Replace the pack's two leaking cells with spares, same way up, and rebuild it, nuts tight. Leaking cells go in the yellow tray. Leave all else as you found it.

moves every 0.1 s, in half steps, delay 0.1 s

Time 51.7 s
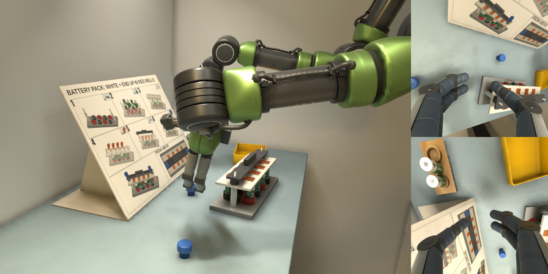C514 R500552505500600500590500457038t500472645i512527646m488527647e601500482 L502556411492585551548458577038t500528645i512473647m488473647e581488367

R455506666503518502500 L528464589546604583500
R449524644500516500500 L529466587544600591500
R451540617498512499500 L530466586543594596500
R466548573 L532466587542588602500
R483544536 L532466587542582609500
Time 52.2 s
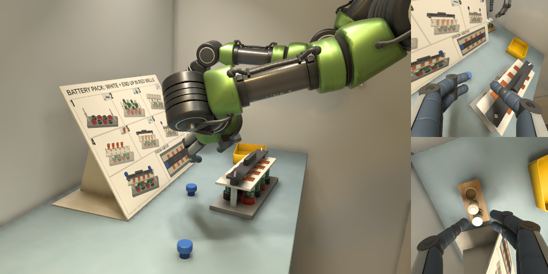C514 R490558533500600499586500448038t500472645i512527646m488527647e586490494 L506549430490560580599495516038t500528645i512473647m488473647e574481373

R497530510 L533466585543576616500
R503514499502500501500 L534466583545568620500
L534466583545560624500
L533468585545550627500
L532468587544542626500
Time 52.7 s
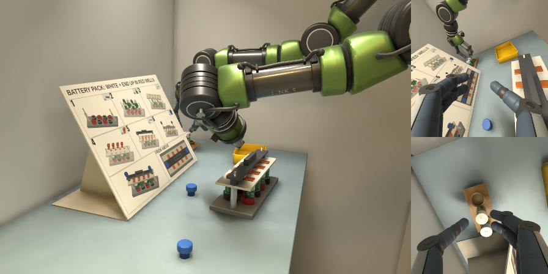C514 R489562534500600500585500448038t500472645i512527646m488527647e584488495 L512542448496526596569571483038t500528645i512473647m488473647e583489378

L530468583542532621500
L525470571533522597500
L521476554525512568500
L516484533515506537500
hold
